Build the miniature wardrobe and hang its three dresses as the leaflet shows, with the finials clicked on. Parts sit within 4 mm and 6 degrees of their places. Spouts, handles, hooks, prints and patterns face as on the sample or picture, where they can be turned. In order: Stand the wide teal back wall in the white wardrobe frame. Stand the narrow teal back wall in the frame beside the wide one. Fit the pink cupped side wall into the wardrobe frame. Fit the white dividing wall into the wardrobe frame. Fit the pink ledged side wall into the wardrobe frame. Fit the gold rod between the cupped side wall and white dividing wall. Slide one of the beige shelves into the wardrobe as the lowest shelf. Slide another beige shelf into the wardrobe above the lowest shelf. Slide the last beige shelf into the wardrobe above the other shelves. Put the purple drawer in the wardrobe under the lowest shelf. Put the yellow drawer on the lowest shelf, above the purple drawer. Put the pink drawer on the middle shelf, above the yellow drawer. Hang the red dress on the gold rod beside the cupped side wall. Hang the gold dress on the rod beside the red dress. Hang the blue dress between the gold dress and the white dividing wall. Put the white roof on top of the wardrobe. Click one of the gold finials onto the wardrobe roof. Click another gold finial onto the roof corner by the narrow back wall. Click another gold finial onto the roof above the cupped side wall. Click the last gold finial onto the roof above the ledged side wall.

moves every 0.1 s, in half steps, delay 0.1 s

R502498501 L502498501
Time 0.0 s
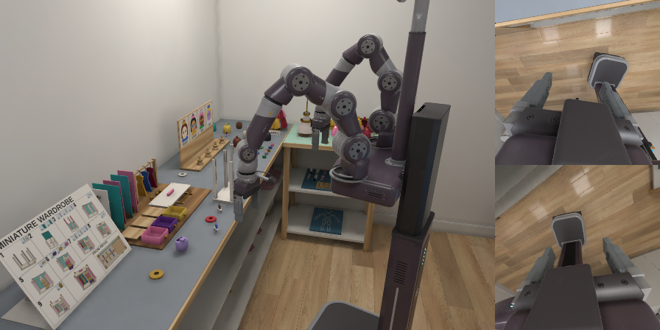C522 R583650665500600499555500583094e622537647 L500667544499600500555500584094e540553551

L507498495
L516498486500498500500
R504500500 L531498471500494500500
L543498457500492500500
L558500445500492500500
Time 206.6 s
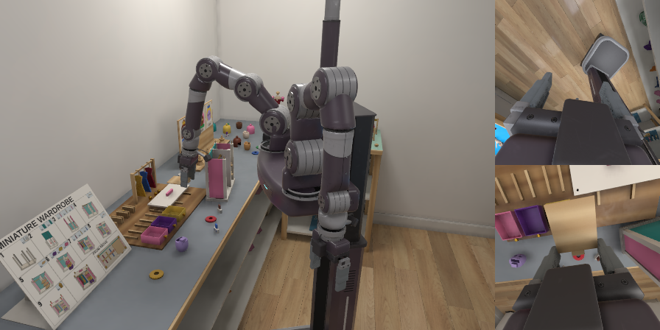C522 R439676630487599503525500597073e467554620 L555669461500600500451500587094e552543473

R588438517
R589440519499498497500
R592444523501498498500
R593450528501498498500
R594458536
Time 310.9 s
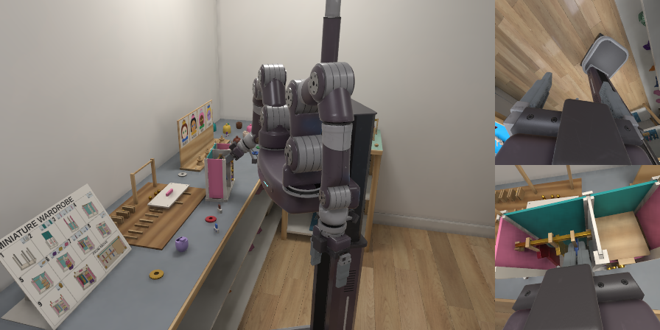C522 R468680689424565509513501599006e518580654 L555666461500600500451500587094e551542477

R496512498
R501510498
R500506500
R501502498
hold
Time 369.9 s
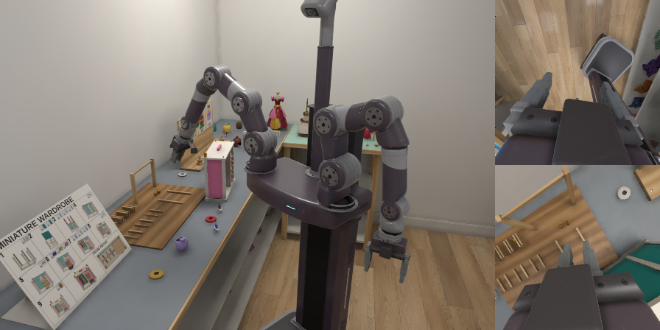C522 R415670675461588529559499580023e472564632 L607692494500600500414500551094e594568507

Re486486509
Re486486509
Re486486509
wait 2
R491508500498496499500
R479520501497492496500
R467534503495488493500
R454548506493484492500
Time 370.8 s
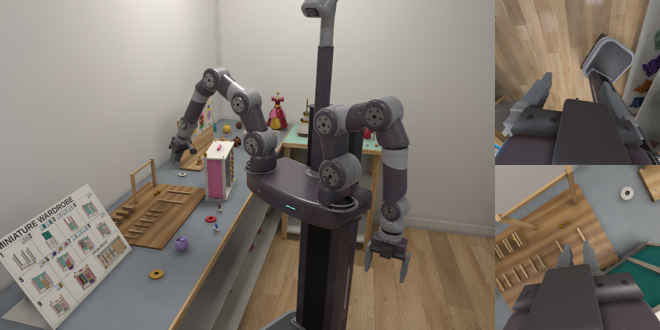C522 R413672675462588527557499582023e471567633 L607693494500600500414500551094e594568507

R445564510492480489500
R442574512492474485500
R442576515492474485500
R447574515494476486500
R458562512497480489500
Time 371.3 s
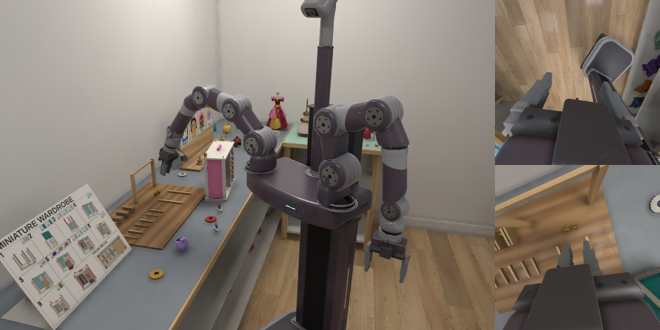C522 R399690678469594513539500592023e458587641 L607692494500600500414500551094e594568507

R469546508497486492500
R481530506500490496500
R488518505501494498500
R494508503500498500500
R497504501
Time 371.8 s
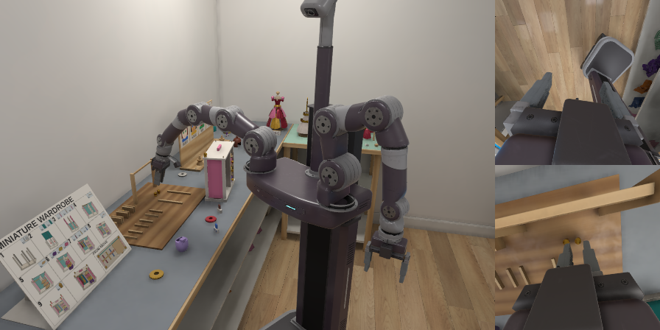C522 R391703681476597507527500596023e451605645 L607692494500600500414500551094e594569507

R498502499500500500500
hold
hold
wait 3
R503496499
hold
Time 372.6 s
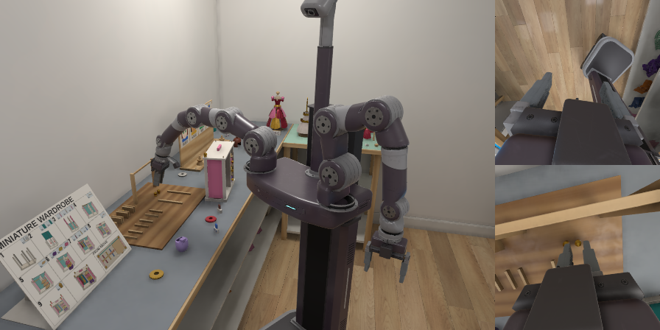C522 R390703681476597506527500596023e450606645 L607692494500600500414500551094e594568507

R503498499
hold
hold
R497510501499498502500
R495524502
R495534502501498503500
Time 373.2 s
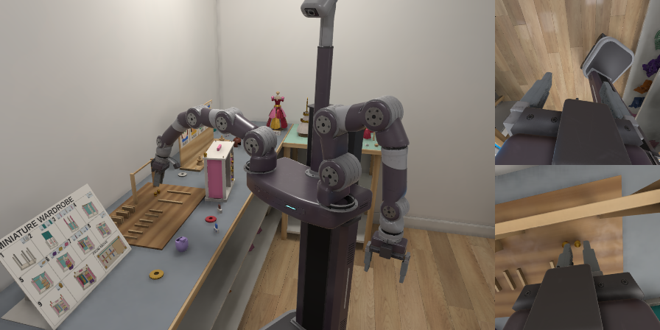C522 R390705681475597506526501597023e451607645 L607692494500600500414500551094e594568507

R496536500
R498530499
R501522498
R501512498
R501506498
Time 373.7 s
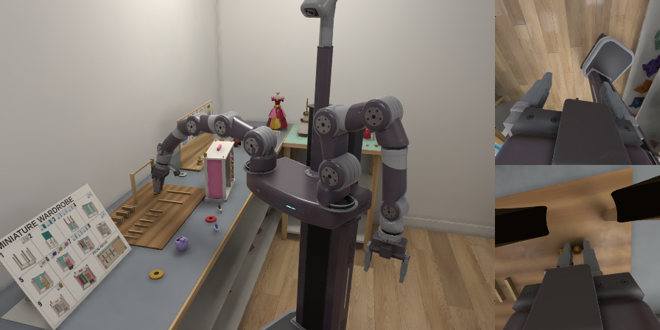C522 R389714682474596506525501597023e450615646 L607692494500600500414500551094e594568507

hold
hold
R500498500500500500477
hold
hold
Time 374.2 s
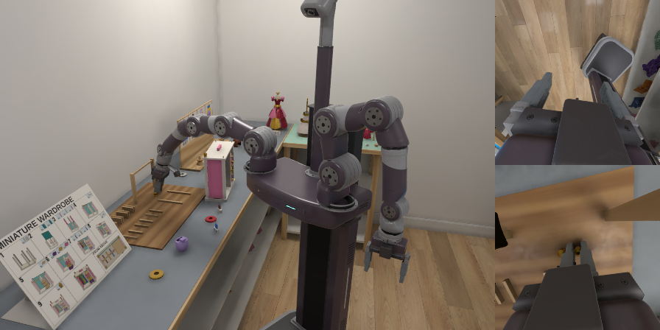C522 R389715682474596506525501597014e450617646 L607692494500600500414500551094e594568507

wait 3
R503484499
R504468497
R504452497
R504442500
R519436507500502500500
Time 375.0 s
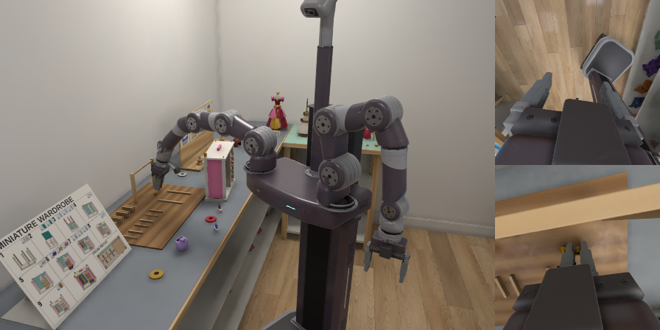C522 R389709682474596506525501597014e450611646 L607692494500600500414500551094e594569507

R535432516500506500500
R549424523498508499500
R558418528499508497500
R561416530501508498500
R563418531501510498500
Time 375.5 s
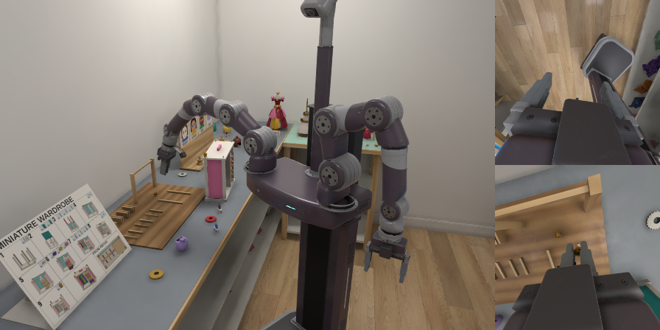C522 R399689687474596508530501595014e458592647 L607692494500600500414500551094e594568507

R568422533499512497500
R572426535499512497500
R576430535501512498500
R580436537501514498500
R583442539501516498500
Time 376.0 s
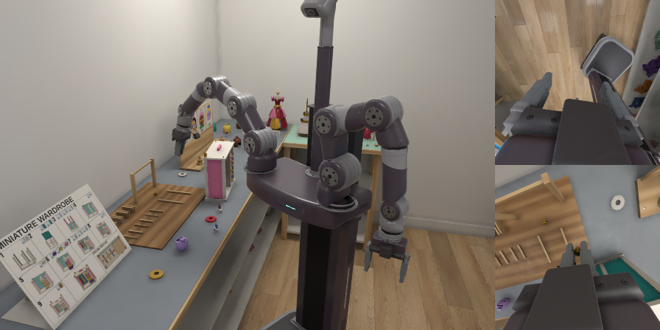C522 R417668697475596511540500592014e471575647 L607692494500600500414500551094e594568507

R587448541500516500500
R591454543498516499500
R590460544499518497500
R588470548501518498500
R585480549501520498500
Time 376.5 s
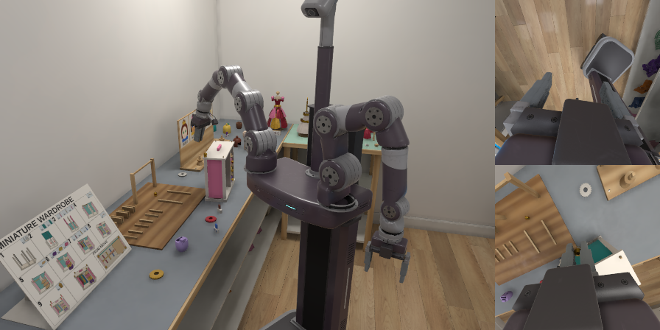C522 R441655709477596514554501584014e485566648 L607692494500600500414500551094e594568507

R569494545500518500500
R552504538500516500500
R534508526501512498500
R521506516501508498500
R511502508
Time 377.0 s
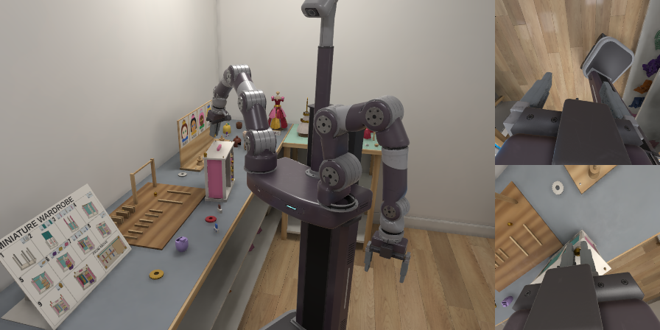C522 R457654720480596517566501575014e493566653 L607692494500600500414500551094e594568507

R505500503500502500500
R503498499
hold
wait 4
R497498496
hold
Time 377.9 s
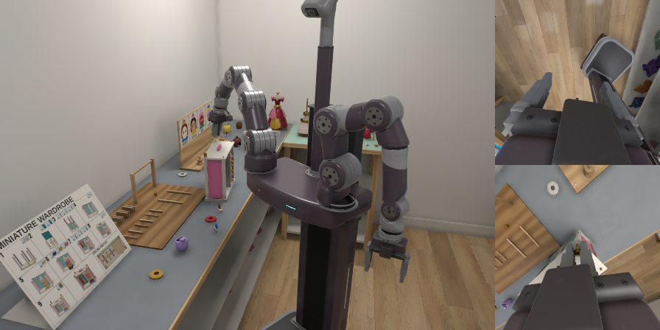C522 R459655722480597517567501574014e493567654 L607692494500600500414500551094e594568507

hold
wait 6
R496504498
R493510496
R495514497
R496516498
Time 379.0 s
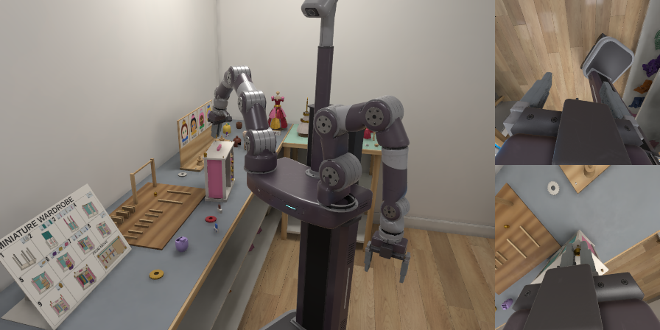C522 R458656722480597517567501574014e493568654 L607692494500600500414500551094e594568507

R499512497
R499508497
R499506497
R499504497
hold
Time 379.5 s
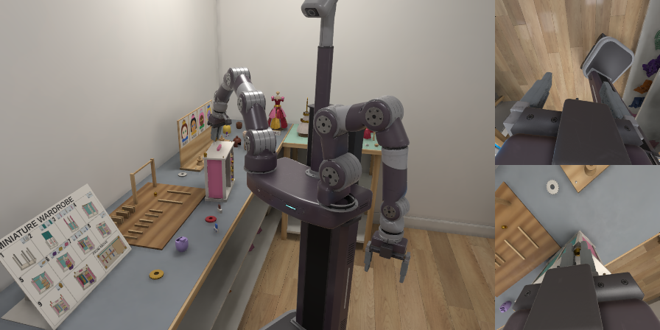C522 R458660722480597517567501574014e492569655 L607692494500600500414500551094e594568507

hold
hold
R499504497
R498510499
R498514499
R496520498
